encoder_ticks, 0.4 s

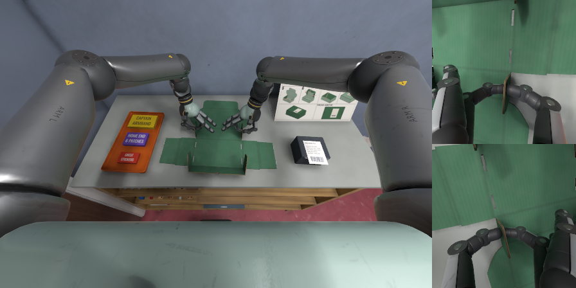R joints 94 22 -117 71 -64 30 61, 577 -125 874, -22 24 -95, 19 96 20, 0, tips 0 -12 129, 23 91 139, 0 4 131, -23 90 139. L joints 93 11 -121 57 -67 39 42, 592 98 875, -28 -20 -94, 8 97 -23, 0, tips 0 13 129, 23 -87 141, 0 -3 130, -23 -92 138. Torso joints 751. Base. Head 0 57. Camera 127 0 1464, 54 0 -84, 0 -100 0
3116,2296,719,2852,1321,2390,2746,0,0,-12,129,23,91,139,0,4,131,-23,90,139,3111,2169,666,2692,1280,2492,2523,0,0,13,129,23,-87,141,0,-3,130,-23,-92,138,751,0,0,2048,2048,2696

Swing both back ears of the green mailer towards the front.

3116,2340,741,2935,1350,2310,2785,0,0,6,116,23,83,143,0,-22,108,-23,79,145,3111,2231,712,2798,1313,2400,2560,0,0,-5,116,23,-89,140,0,22,108,-23,-86,141,751,0,0,2048,2048,2696
